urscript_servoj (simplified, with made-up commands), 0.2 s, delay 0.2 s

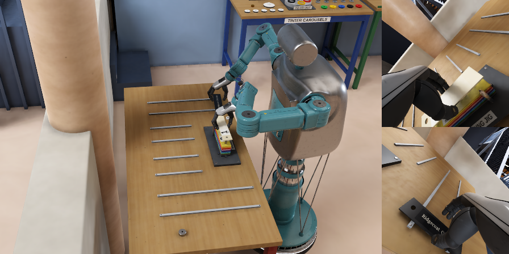R joints 82 98 -106 143 27 -53 74, 344 -363 41, 0 0 -100, 99 -10 0, 51, tips 15 14 124, 21 79 125, 4 79 125. L joints 96 10 -95 121 52 -102 107, 400 -10 121, 0 6 -100, -100 1 0, 40, tips 15 -18 124, 21 -73 125, 4 -73 126. Torso joints 299. Base. Camera 822 1532 1333, -13 -78 -61, -99 15 2
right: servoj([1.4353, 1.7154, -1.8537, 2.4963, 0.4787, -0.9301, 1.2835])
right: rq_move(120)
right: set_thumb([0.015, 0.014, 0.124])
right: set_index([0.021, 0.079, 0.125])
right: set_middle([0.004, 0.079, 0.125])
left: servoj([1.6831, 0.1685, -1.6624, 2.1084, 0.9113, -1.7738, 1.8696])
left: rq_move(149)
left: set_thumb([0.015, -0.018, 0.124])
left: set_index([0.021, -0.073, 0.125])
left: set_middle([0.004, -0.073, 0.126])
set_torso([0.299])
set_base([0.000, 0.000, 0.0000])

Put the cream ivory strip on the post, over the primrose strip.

right: rq_move(119)
right: set_middle([0.004, 0.080, 0.125])
left: servoj([1.6615, 0.1643, -1.7029, 2.1030, 0.8607, -1.7544, 1.8616])
left: rq_move(187)
left: set_thumb([0.016, -0.034, 0.122])
left: set_index([0.021, -0.063, 0.123])
left: set_middle([0.004, -0.067, 0.124])
